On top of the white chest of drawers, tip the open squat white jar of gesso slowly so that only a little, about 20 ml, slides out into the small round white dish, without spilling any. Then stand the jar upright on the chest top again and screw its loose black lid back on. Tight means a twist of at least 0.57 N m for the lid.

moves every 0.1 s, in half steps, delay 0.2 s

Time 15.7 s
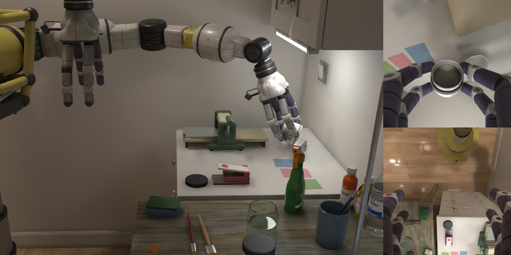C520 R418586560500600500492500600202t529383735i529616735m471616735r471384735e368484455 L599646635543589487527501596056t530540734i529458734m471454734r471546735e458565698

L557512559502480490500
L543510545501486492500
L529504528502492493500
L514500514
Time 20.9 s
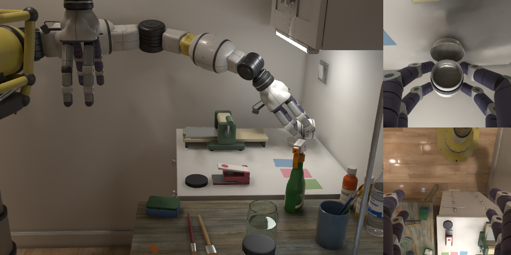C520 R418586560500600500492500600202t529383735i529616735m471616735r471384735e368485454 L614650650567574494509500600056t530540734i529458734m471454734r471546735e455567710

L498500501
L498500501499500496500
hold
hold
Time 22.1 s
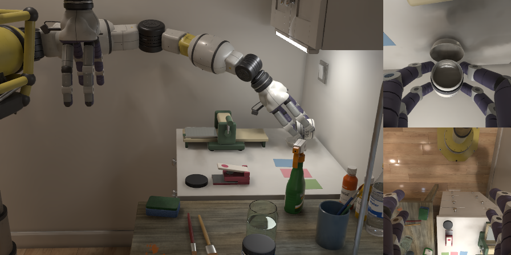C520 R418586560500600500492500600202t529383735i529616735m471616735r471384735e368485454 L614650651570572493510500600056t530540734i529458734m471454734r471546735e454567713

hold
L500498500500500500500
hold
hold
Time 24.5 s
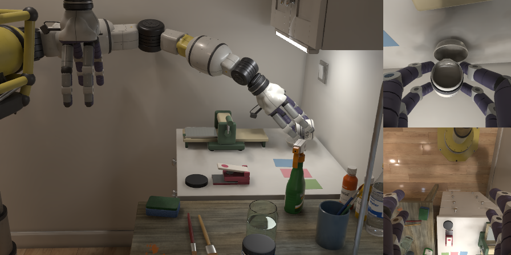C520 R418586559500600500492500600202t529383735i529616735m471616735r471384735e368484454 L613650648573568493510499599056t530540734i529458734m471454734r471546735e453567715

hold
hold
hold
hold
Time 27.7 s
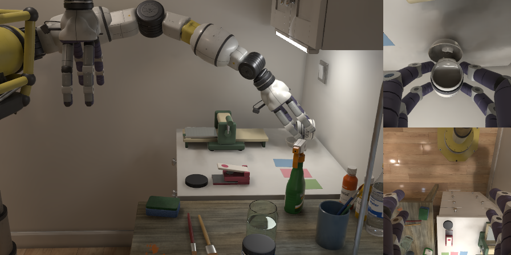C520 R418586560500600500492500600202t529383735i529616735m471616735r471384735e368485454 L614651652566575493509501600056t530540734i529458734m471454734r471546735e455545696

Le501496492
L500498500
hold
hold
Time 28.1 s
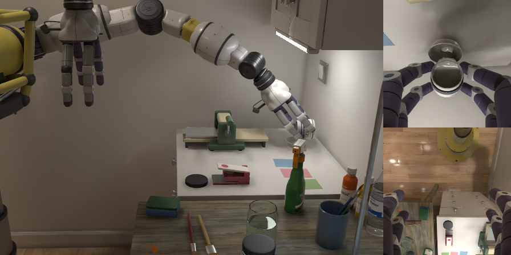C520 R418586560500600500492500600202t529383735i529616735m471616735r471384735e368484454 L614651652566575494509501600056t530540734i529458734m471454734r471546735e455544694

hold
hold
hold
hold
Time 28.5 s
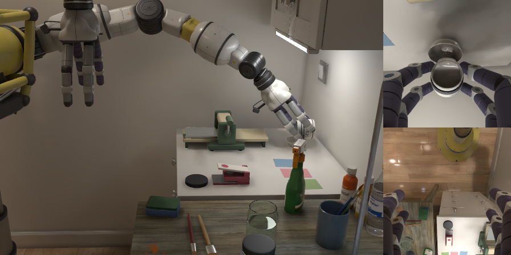C520 R418586560500600500492500600202t529383735i529616735m471616735r471384735e368484454 L614650652565575494509500600056t530540734i529458734m471454734r471546735e456544694

hold
hold
hold
L503500495
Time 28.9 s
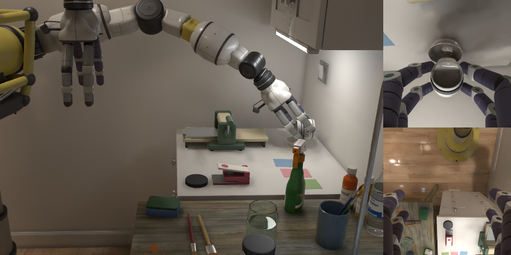C520 R418586560500600500492500600202t529383735i529616735m471616735r471384735e368484454 L614650652565575494509500600056t530540734i529458734m471454734r471546735e456544694

L508500491502502499500e507518496
L515502490e509530495
L519504498e509534495
L517502499e507528496
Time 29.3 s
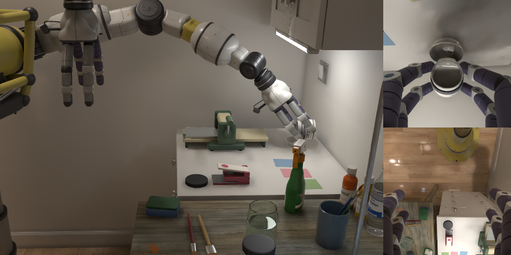C520 R418586560500600500492500600202t529383735i529616735m471616735r471384735e368485454 L615650650565575494510500600056t530540734i529458734m471454734r471546735e456547693

L513502500e506524501
Le504510499
L503500500
hold
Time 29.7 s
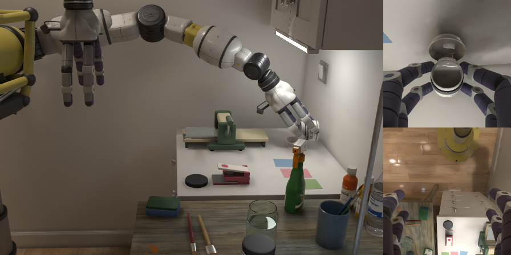C520 R418586560500600500492500600202t529383735i529616735m471616735r471384735e368484454 L619651650565576494510500600056t530540734i529458734m471454734r471546735e457553693

hold
hold
hold
hold
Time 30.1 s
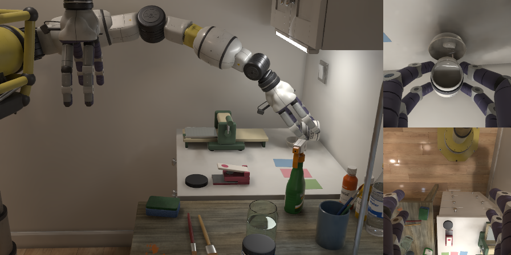C520 R418586560500600500492500600202t529383735i529616735m471616735r471384735e368484454 L619651650566575494510500600056t530540734i529458734m471454734r471546735e457552693

hold
hold
hold
hold
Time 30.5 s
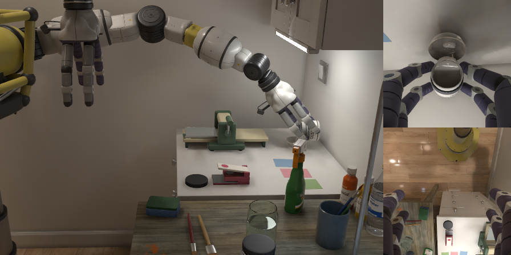C520 R418586560500600500492500600202t529383735i529616735m471616735r471384735e368484454 L619651650566575494510500600056t530540734i529458734m471454734r471546735e457552693

hold
L498500501500500497500
L496500501499500493500e498492517
L496500501499500493500e495492519
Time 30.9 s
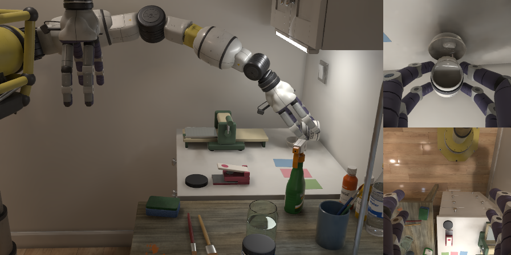C520 R418586560500600500492500600202t529383735i529616735m471616735r471384735e368484454 L619651650566575494510500600056t530540734i529458734m471454734r471546735e457552693

L496500501499500493500e497494518
R500500500 L497498500499500493500e497496518
L494500499498500494500e497494515
L497500500498500494500e497498515
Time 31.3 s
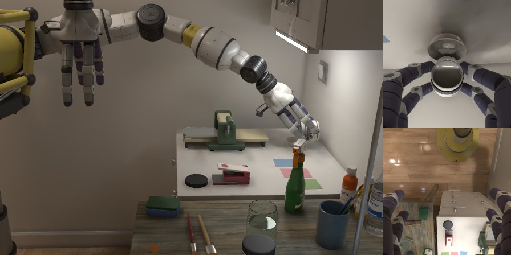C520 R418586560500600500492500600202t529383735i529616735m471616735r471384735e368485454 L618652650570571494509499600056t530540734i529458734m471454734r471546735e456551697

L497500500498500494500e496498517
L497502500499500496500e499500508
hold
hold
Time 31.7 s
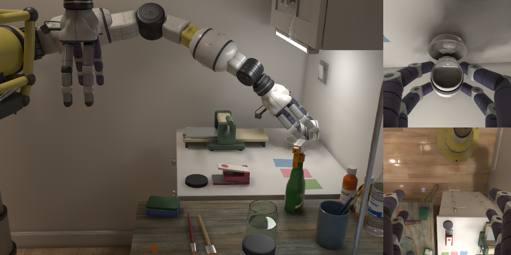C520 R418586560500600500492500600202t529383735i529616735m471616735r471384735e368485454 L618652650573568493509500600056t530540734i529458734m471454734r471546735e456550699

hold
L498498501
hold
hold
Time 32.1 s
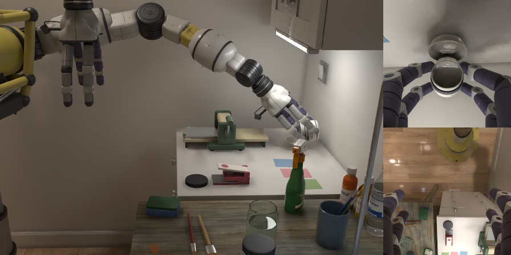C520 R418586560500600500492500600202t529383735i529616735m471616735r471384735e368485454 L618652650573568493509500600056t530540734i529458734m471454734r471546735e456550699

hold
Le499510511
L498500501
hold
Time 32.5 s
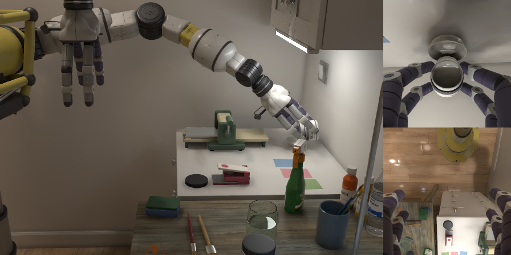C520 R418586560500600500492500600202t529383735i529616735m471616735r471384735e368485454 L618652650573568493509500600056t530540734i529458734m471454734r471546735e456551700

hold
L502498499500500497500
L500498500
hold
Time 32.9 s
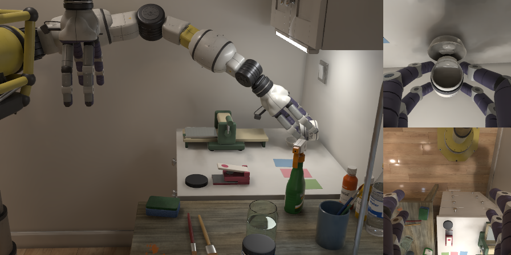C520 R418586560500600500492500600202t529383735i529616735m471616735r471384735e368485454 L617652650573568493509500600056t530540734i529458734m471454734r471546735e456551701

hold
hold
hold
hold
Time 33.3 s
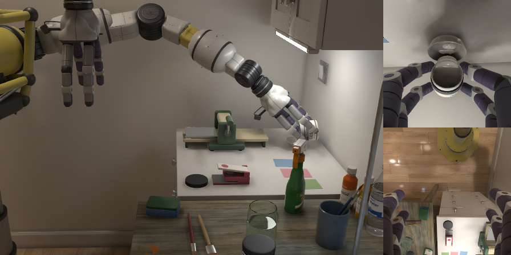C520 R418586560500600500492500600202t529383735i529616735m471616735r471384735e368485454 L617652650574567494509500600056t530540734i529458734m471454734r471546735e456551701

hold
hold
Le499508508
hold
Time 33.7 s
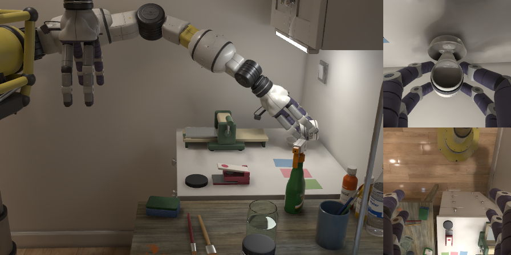C520 R418586560500600500492500600202t529383735i529616735m471616735r471384735e368485454 L617652650574567494509500600056t530540734i529458734m471454734r471546735e456551701

hold
hold
hold
hold
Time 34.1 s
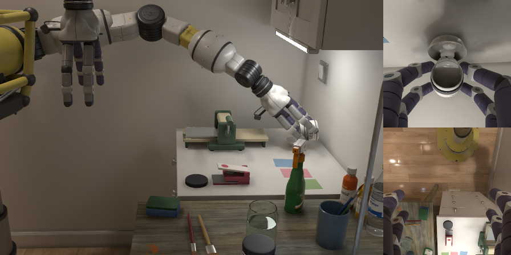C520 R418586560500600500492500600202t529383735i529616735m471616735r471384735e368485454 L618652650574567494509500600056t530540734i529458734m471454734r471546735e456552702

hold
hold
hold
L500500500499500498500
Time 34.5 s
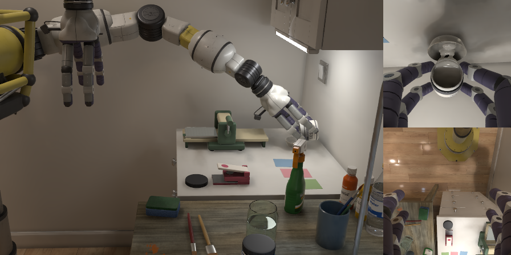C520 R418586560500600500492500600202t529383735i529616735m471616735r471384735e368485454 L618652650574567493509500600056t530540734i529458734m471454734r471546735e456552702

Le500510510
L498498501500500497500
L498498501
hold
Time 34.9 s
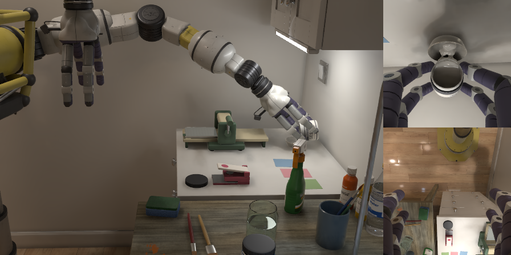C520 R418586560500600500492500600202t529383735i529616735m471616735r471384735e368485454 L618652650574567493509500600056t530540734i529458734m471454734r471546735e455553703

hold
L500500500
hold
hold
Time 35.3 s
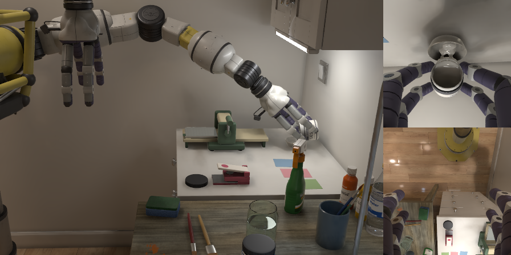C520 R418586560500600500492500600202t529383735i529616735m471616735r471384735e368485454 L617652650575566493509500600056t530540734i529458734m471454734r471546735e455553703

hold
hold
hold
hold
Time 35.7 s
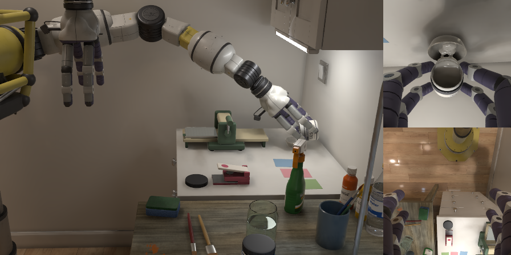C520 R418586560500600500492500600202t529383735i529616735m471616735r471384735e368485454 L617652650575566493509500600056t530540734i529458734m471454734r471546735e455553703

hold
hold
hold
L498500501500500497500
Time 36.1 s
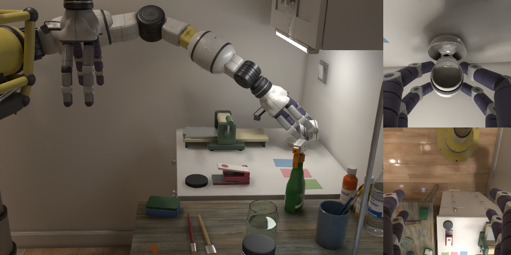C520 R418586560500600500492500600202t529383735i529616735m471616735r471384735e368485454 L617652650575566493509500600056t530540734i529458734m471454734r471546735e455553703

L497500500501500494500e497506515
L496500501499500493500e496512524
L496500501498500491500e495510525
hold
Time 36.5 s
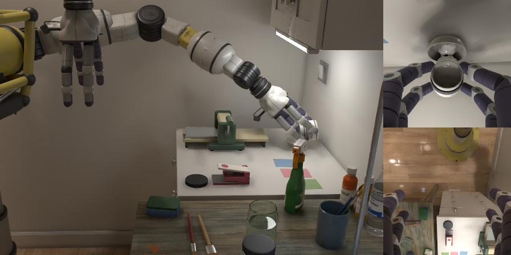C520 R418586560500600500492500600202t529383735i529616735m471616735r471384735e368485454 L617652650576564494509499600056t530540734i529458734m471454734r471546735e455554705

L499498498
L500498497500502500500
hold
hold
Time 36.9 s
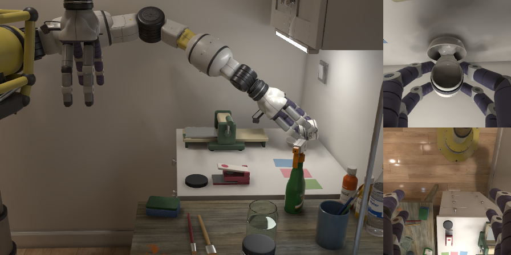C520 R418586560500600500492500600202t529383735i529616735m471616735r471384735e368485454 L617652650578562493509500600056t530540734i529458734m471454734r471546735e455554707

hold
hold
Le501492494
Le500478484
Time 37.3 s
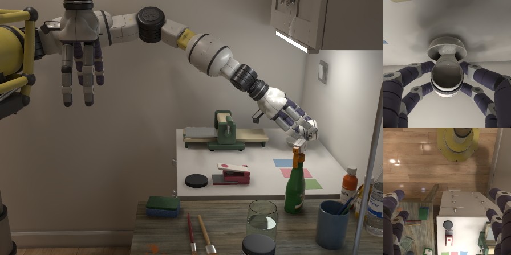C520 R418586560500600500492500600202t529383735i529616735m471616735r471384735e368485454 L617652650578562493510500600056t530540734i529458734m471454734r471546735e455555707

Le502470475
Le500466472
Le502468467
Le501472470
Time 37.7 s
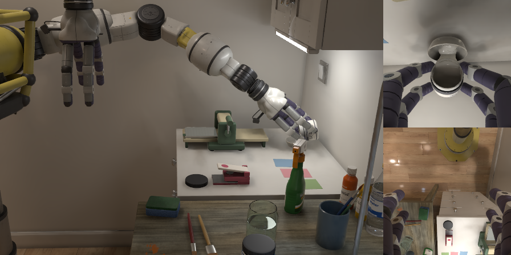C520 R418586560500600500492500600202t529383735i529616735m471616735r471384735e368485454 L617652650578562492510500600056t530540734i529458734m471454734r471546735e455549703

hold
hold
hold
R500500500
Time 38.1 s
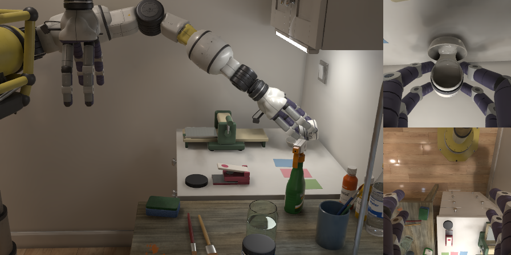C520 R418586560500600500492500600202t529383735i529616735m471616735r471384735e368484454 L617652650578562492510500600056t530540734i529458734m471454734r471546735e455546699

hold
L498498501
hold
hold
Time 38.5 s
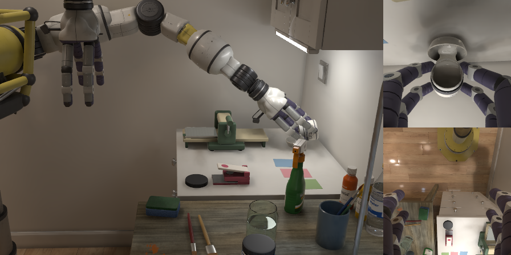C520 R418586560500600500492500600202t529383735i529616735m471616735r471384735e368484454 L617652650578562493510500600056t530540734i529458734m471454734r471546735e455546699

hold
hold
hold
hold
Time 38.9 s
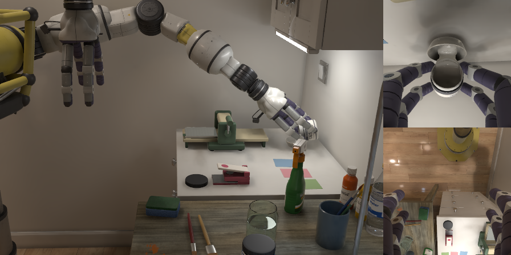C520 R418586560500600500492500600202t529383735i529616735m471616735r471384735e368484454 L617652650578562493510500600056t530540734i529458734m471454734r471546735e455546699

hold
hold
L502498499
Le502510506
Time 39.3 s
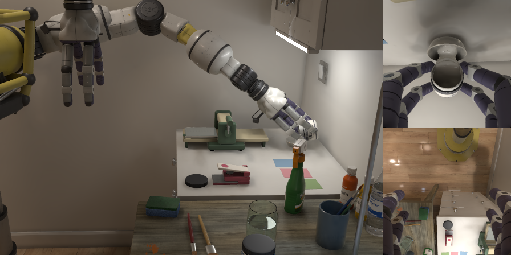C520 R418586560500600500492500600202t529383735i529616735m471616735r471384735e368484454 L617652650578562493510500600056t530540734i529458734m471454734r471546735e455546699

L503500497
Le500516513
L506498498
L506498501e500516510
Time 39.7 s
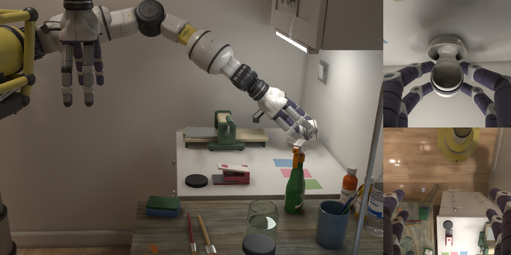C520 R418586560500600500492500600202t529383735i529616735m471616735r471384735e368485454 L617652650578562493509500600056t530540734i529458734m471454734r471546735e455548700

Le502518512
L503500500
L506498501e500516510
L506498501e502516509
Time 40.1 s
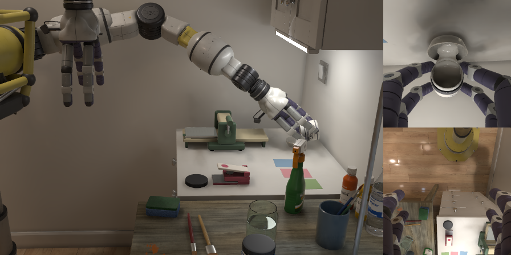C520 R418586560500600500492500600202t529383735i529616735m471616735r471384735e368485454 L618652650578562493509499600056t530540734i529458734m471454734r471546735e455551702

L504500502e500516510
L504500499e502518509
L504500499e499518511
L504498499e500518510
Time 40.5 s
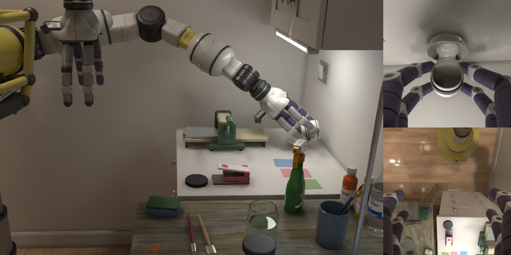C520 R418586560500600500492500600202t529383735i529616735m471616735r471384735e368485454 L619652650578562493509499600056t530540734i529458734m471454734r471546735e455555704

L503500500e501514507
L504500499e501518507
L508498501501500507500e505526496
L511498501501500517500e511530475
